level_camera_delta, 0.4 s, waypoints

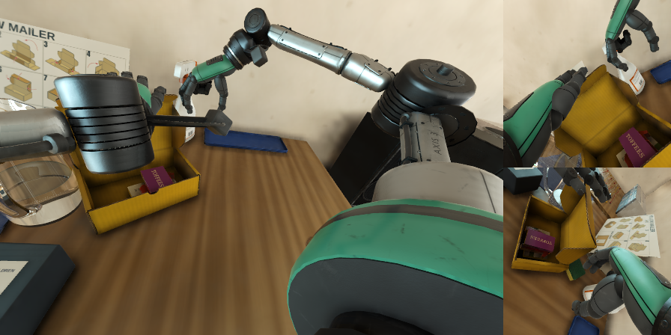R -79 204 486, -1 99 11, -97 2 -23, 61, tips 15 9 124, 24 85 125, 6 85 125, -10 40 66, -21 40 59. L -165 201 316, -23 85 47, 38 52 -77, 30, tips 55 -104 75, 27 -143 97, 4 -154 102, -18 -145 98, -39 -120 88. Base. Head -49 26. Camera 1155, 14 60 79, 97 -23 0

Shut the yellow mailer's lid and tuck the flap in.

R437504502502486501501t500500500i500500500m500500500r500500500l500500500 L501504496501501501501t500500500i500501500m500500500r500500500l499498497 B500500500 E500500
